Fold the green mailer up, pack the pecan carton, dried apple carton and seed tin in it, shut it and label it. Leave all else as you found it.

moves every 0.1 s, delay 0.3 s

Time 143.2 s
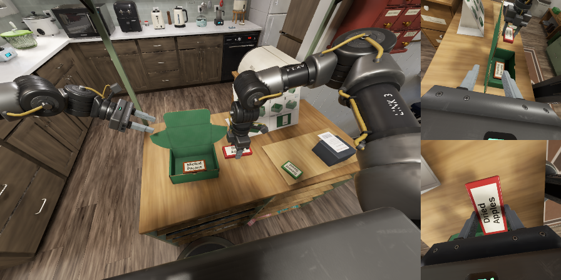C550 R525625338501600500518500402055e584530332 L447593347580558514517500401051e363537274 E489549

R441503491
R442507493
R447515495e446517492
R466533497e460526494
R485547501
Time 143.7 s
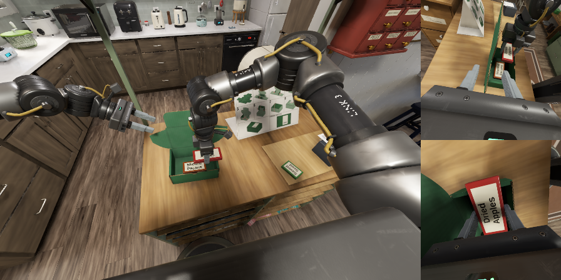C550 R493626333501600499516499401055e552532334 L447592347580558514517500401051e364537274 E489549

R498543502
R503530501501500501521
R504514500
R502505498
R501501498500500500500
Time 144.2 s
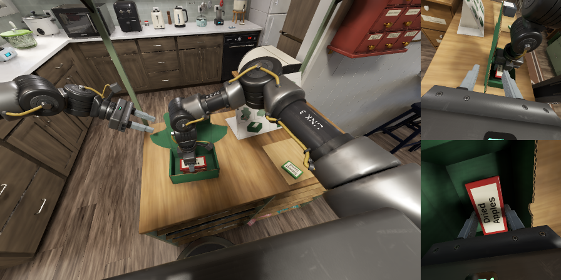C550 R480643333501600500517499401055e534544331 L447592347580558514517500401051e364537273 E489549

hold
hold
hold
hold
hold
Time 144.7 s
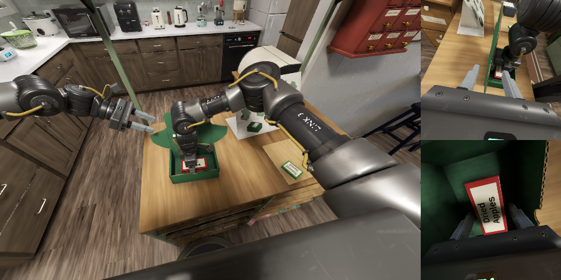C550 R480646334500600500517500401076e535547332 L447592347581558514517500401051e364537274 E489549

R501474495
R504449494
R516445495e517462500
R531456497
R547474501
R559490505
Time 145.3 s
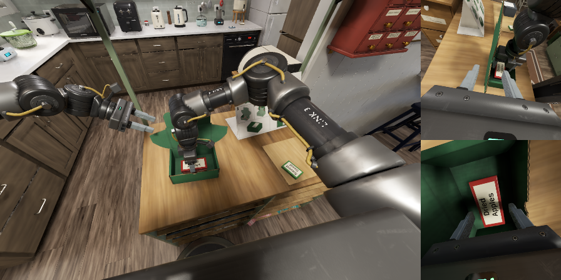C550 R481635333500600500517500401076e537540332 L447592347581558514517500401051e364537273 E489549

R564498506499501500500
R565499505499503499500e558499501
R565499501500509499500e559501497
R564499498500514499500e558501493
R564500495500520499500e555493487
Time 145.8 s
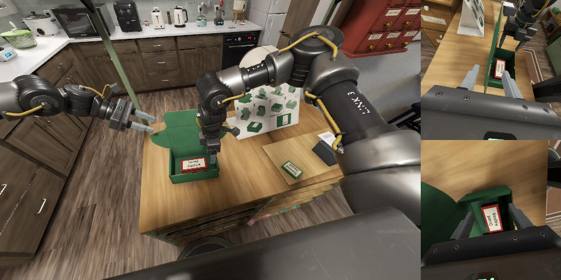C550 R505622335500600500516500401076e563530334 L447592347581558514517500401051e363537273 E489549

R564500494500524500500e554493482
R564500493500526500500
R563500492499526500500
R564500492499527499500
R564500492500527499500
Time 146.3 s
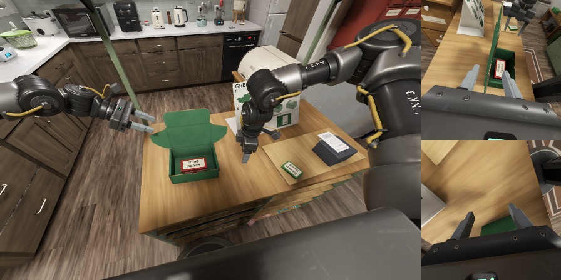C550 R536622335500600500492500400076e596526328 L447592347581558514517500401051e363537274 E489549

R563500492500526499500e548510466
R564500492500526499500e542510464
R563500493500526499500
R559500493500525500500
R538500495500516500500
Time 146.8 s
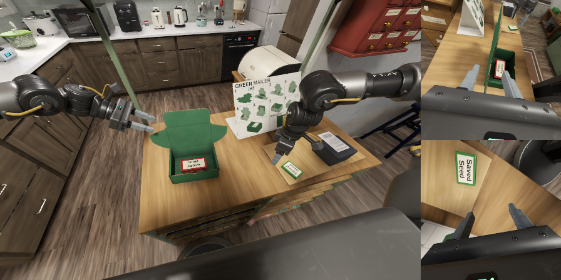C550 R570621332500600500446500416076e628531309 L447592347581558514517500401051e363537274 E489549

R514500498500506499500
R501499500
hold
hold
hold
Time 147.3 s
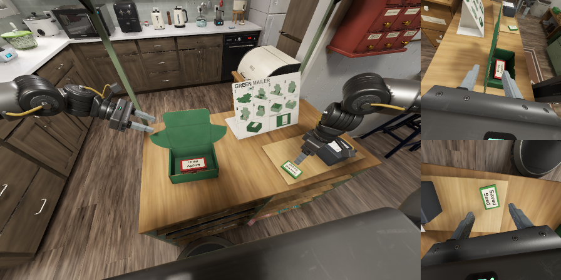C550 R596622330499600500418499443076e644538291 L447592347580558514517500401051e363537274 E489549

hold
R501500499
R500499499
hold
hold
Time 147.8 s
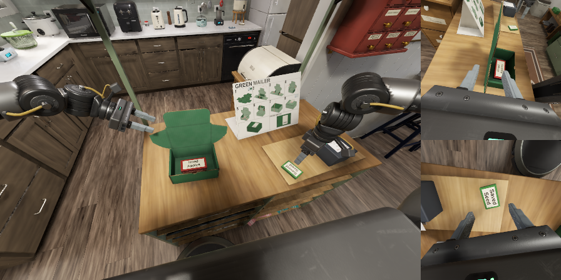C550 R596621330500600500418500443076e644538291 L447592347580558514517500401051e363537274 E489549

hold
R501521499
R500542500
R500548499
R500544499501500500500
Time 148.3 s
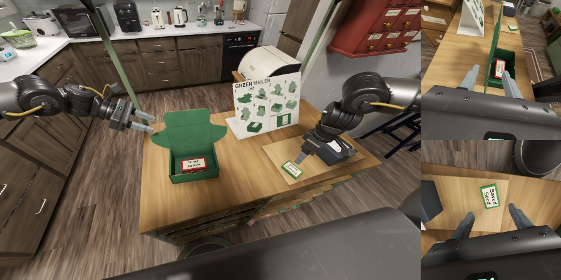C550 R597621330500600500418500443076e645538291 L447592347581558514517500401051e363537274 E489549

R501539499
R501534498
R500521498
R500508498
hold
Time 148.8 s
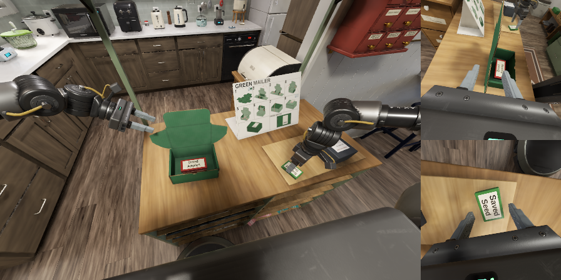C550 R596643330500600500418500443076e642546296 L447592347580558514517500401051e363537273 E489549

R500500498500500500470
hold
hold
hold
hold
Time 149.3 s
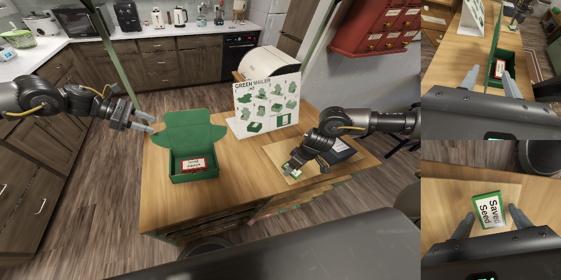C550 R596648330500600500418500443076e642548297 L447592347580558514517500401051e363537274 E489549

hold
R501497498
R501479498500500500490
R500459499
R500448498
R500450498
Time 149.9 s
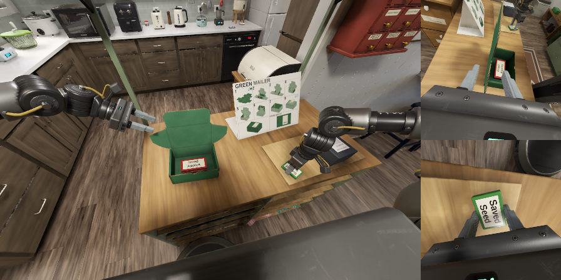C550 R596648330500600500418500443054e642548297 L447592347580558514517500401051e363537274 E489549

R500469498
R501489498
R501499499
hold
R500500498
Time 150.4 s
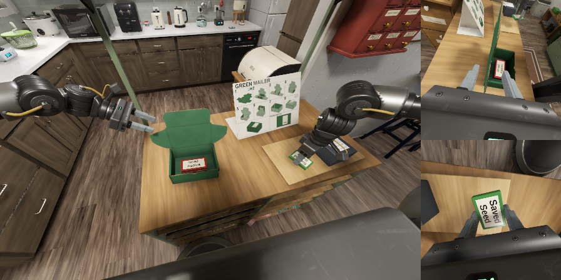C550 R597626330500600501418500443054e645541292 L447592347581558514517500401051e364537274 E489549

hold
hold
hold
hold
hold
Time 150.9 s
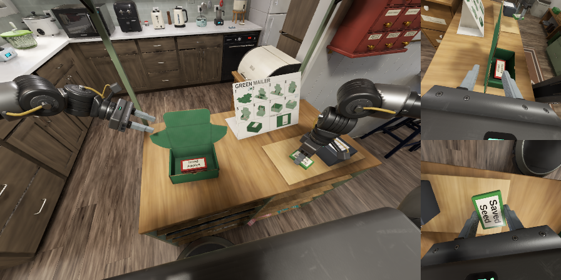C550 R597626330500600500418500443054e645541292 L447592347580558514517500401051e363537274 E489549

hold
R499500498
hold
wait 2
R475495498500493500500
R449491499500485500500e461479548
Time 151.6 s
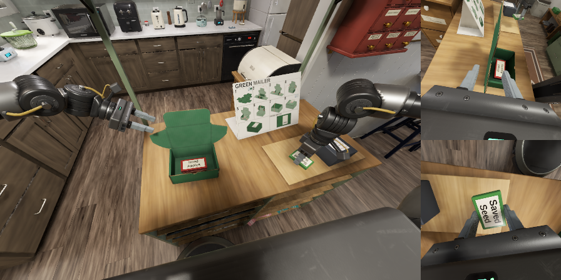C550 R596626330500600500418500443054e645541292 L447592347580558514517500401051e363537274 E489549

R435493501500477500500
R434498503500473500500
R434501504499471500500
R436502504499472501500
R437502504500472501500e434495540
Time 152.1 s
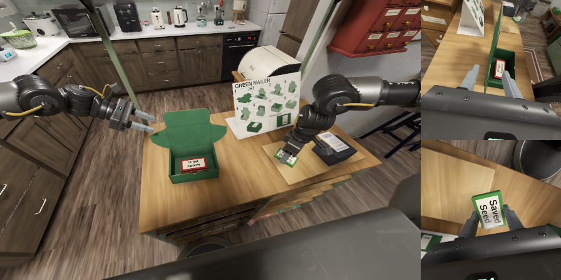C550 R576623331500600500435501424054e634535305 L447592347580558514517500401051e364537274 E489549

R436501504501471501500e433495534
R435500504501471500500e432497528
R435501503500473500500e432503523
R436502502500477500500e434504517
R436502500500481501500e434504512
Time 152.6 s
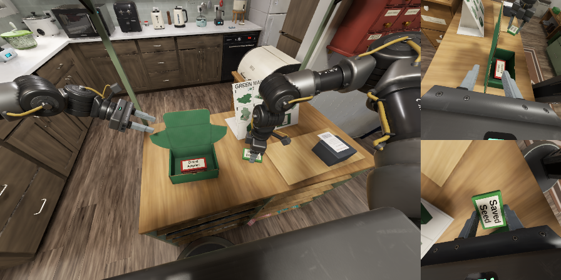C550 R541624334500600500483500401054e601531327 L447593347580558514517500401051e363537274 E489549

R437502497500489501500e436506507
R437501494501496501500e436507502
R436502492e436508498
R439506492e437511494
R452521496500500500500
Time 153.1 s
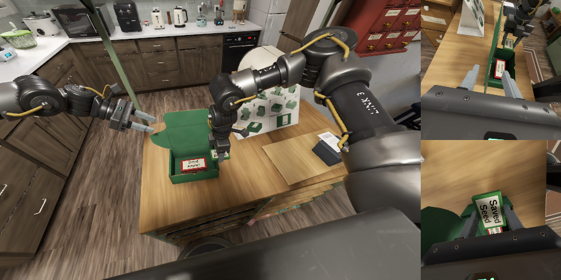C550 R507625335500600499516499401054e567530334 L447592347580558514517500401051e363537274 E489549

R467537500
R485538501
R498530501501500501519
R503516499
hold
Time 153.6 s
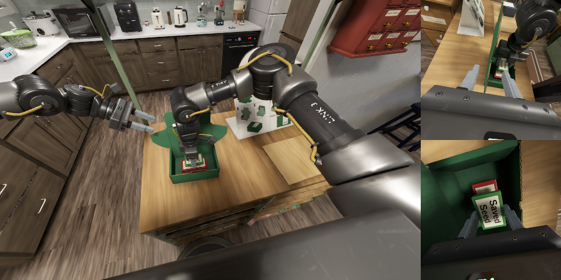C550 R481635333501600499517499401054e539537332 L447592347581558514517500401051e364537274 E489549

R501500498
hold
R501501499
hold
hold
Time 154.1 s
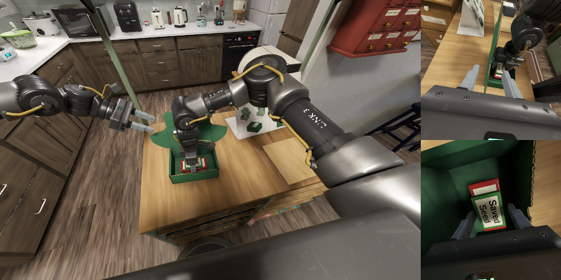C550 R481641334500600500517500401073e537543332 L447592347580558514517500401051e363537274 E489549

hold
R502472495500499500500
R507447493501495501492
R521448494503483504500e531460501
R534467497505470507484
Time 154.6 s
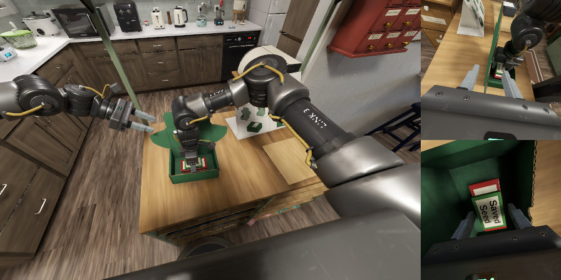C550 R481640333500600500517500401073e537543332 L447592347581558514517500401051e364537274 E489549

R541480500506464509500
R542487501507462510492
R541491501507462510500
R540490500507462509492
R540490499507462509500
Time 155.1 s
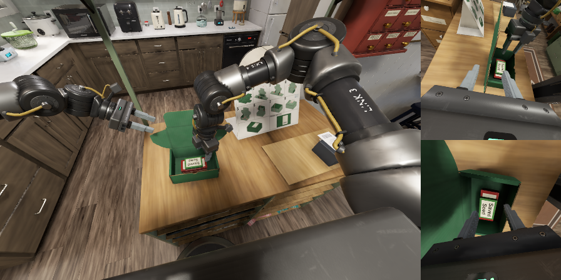C550 R495620333487599505557512419050e557527333 L447592347581558514517500401051e363537274 E489549

R540490500507462509494e567509484
R538491502508462509500e560510481
R532492504510463510494e551511480
R526493507514464510500
R520493510517465510496
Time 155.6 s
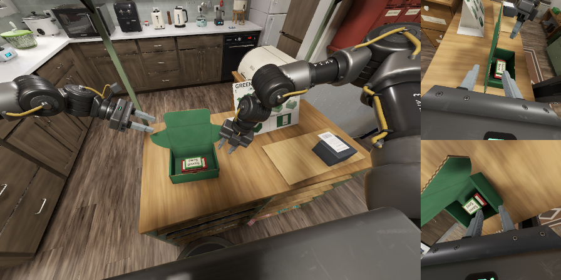C550 R517614334467594502592533477035e596527328 L447592347581558514517500401051e363537274 E489549

R514493512518466511500
R511494514519467511497
R509495516521468512500
R506495516522469512496e510511495
R504495516523469512500e504509499
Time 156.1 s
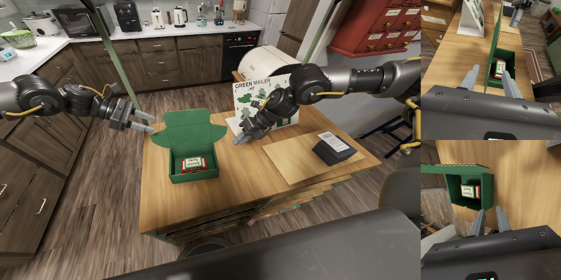C550 R528610340449586499576546546022e621533316 L447592347581558514517500401051e363537274 E489549

R503495516523469513497e500509502 L503503498500500500497
R502496516522470513500 L516513501
R501496520523470513497 L531523504
R497498529522471512500 L536526505500500499497
R490502536518475511500 L531522504500500499467e524515527
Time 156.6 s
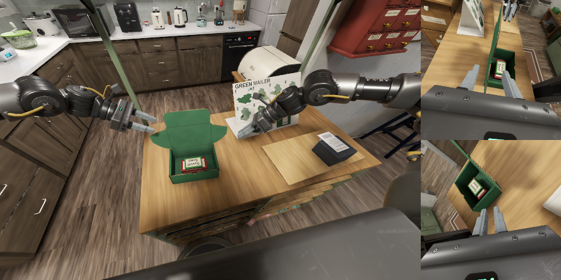C550 R531607349431572497526529592015e629538310 L448593347580558514517500401051e364537274 E489549

R475509534511485507500 L517513501
R463515526 L505504499500500500469
R458519509
R462519495
R477513492
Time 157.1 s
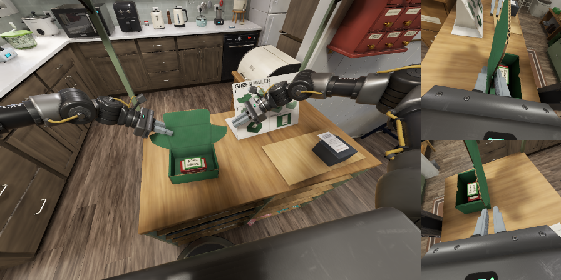C550 R526608364422562487484501599012e620542318 L462603349581557513516500401017e371543283 E489549

L501500498
hold
R501501498
R500501497500500500518
R501501492
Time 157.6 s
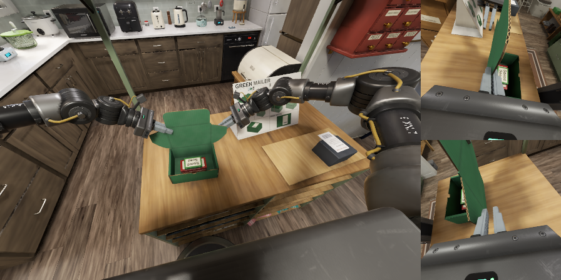C550 R512615366422562487484500599012e609547326 L462603349581557513516500401003e371543283 E489549

R502500486500500502536
R501500484500500504500
R499501483500499505527
R493501482499499505500
R488501481499500505500 L499500501501497500500
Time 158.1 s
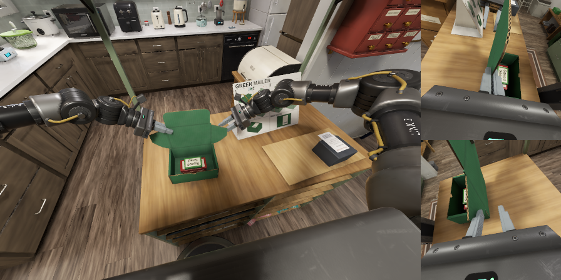C550 R512615363421560487484500599040e612548324 L462603349581557513516500401003e371543283 E489549

R481500481499500506500
R478500483499500506496
R477500487499500505500
R477501490499499505484
R478500493499499505500e478511512
